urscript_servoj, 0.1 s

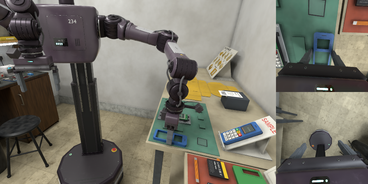R joints 130 22 -118 123 -61 24 -172, 370 -61 1058, 0 0 -100, 0 -100 0, 110. L joints 64 63 -76 75 -77 -8 -20, 489 440 870, 0 0 -100, 88 -48 0, 66. Torso joints 780. Base. Camera 947 222 1276, -90 15 -40, 16 99 2
servoj([2.2677, 0.3912, -2.0635, 2.1518, -1.0561, 0.4258, -3.0006]) # right
rq_move(0) # right
servoj([1.1151, 1.1037, -1.3254, 1.3048, -1.3510, -0.1475, -0.3420]) # left
rq_move(102) # left
set_torso([0.780])
set_base([0.000, 0.000, 0.0000])

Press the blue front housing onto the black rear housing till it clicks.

servoj([1.1146, 1.1038, -1.3249, 1.3048, -1.3498, -0.1469, -0.3426]) # left
rq_move(135) # left
